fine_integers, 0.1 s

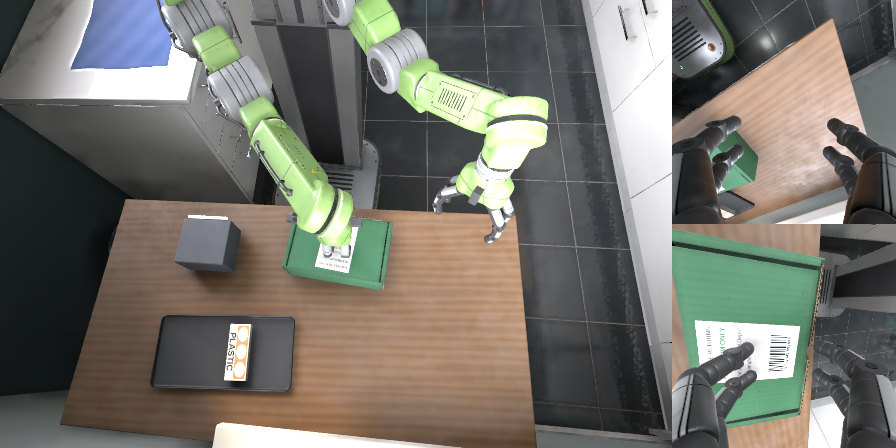R 460 179 940, -23 -1 -97, -97 -7 23, 65, tips 18 -40 146, 18 41 147, -18 41 147, -18 -41 146. L 421 440 990, 20 -3 -98, 47 88 7, 96, tips 18 56 147, 18 -56 147, -18 -56 147, -18 56 147. Base. Camera 725 275 1717, -33 -13 -94, -15 98 -8
46017,17867,94012,21708,-20279,-2459,6503,1817,-4050,14630,1842,4053,14675,-1842,4077,14661,-1842,-4103,14640,42105,43953,99000,7256,28467,292,9566,1827,5585,14656,1842,-5582,14655,-1842,-5595,14662,-1842,5580,14668,0,0,0

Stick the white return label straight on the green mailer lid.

46272,17907,94599,21730,-20844,-1907,7764,1822,-4993,14721,1842,4342,14675,-1842,4269,14661,-1842,-4378,14641,42163,43985,98958,7255,28472,281,9558,1832,5596,14654,1842,-5521,14629,-1842,-5644,14653,-1842,5618,14660,13,-15,-1
